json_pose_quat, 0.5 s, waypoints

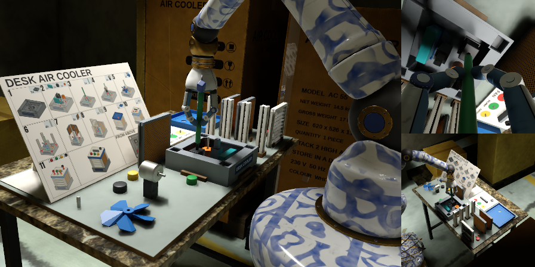R 531 -248 152, 0 0 -100, 100 1 0, 9, tips 0 -13 146, 11 6 146, -10 5 147. Base. Camera 45 583 437, 47 -82 -32, -85 -52 6
{"arm": {"position": [0.531, -0.248, 0.152], "rotation": [0.002, -0.705, -0.709, 0.000], "gripper": 0.009, "thumb": [0.000, -0.013, 0.146], "index": [0.011, 0.006, 0.146], "middle": [-0.010, 0.005, 0.147]}, "base": [0.000, 0.000, 0.000]}

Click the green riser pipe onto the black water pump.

{"arm": {"position": [0.532, -0.248, 0.147], "rotation": [-0.008, -0.705, -0.709, 0.004], "gripper": 0.000, "thumb": [0.000, -0.002, 0.139], "index": [-0.006, -0.002, 0.135], "middle": [0.008, -0.003, 0.136]}}
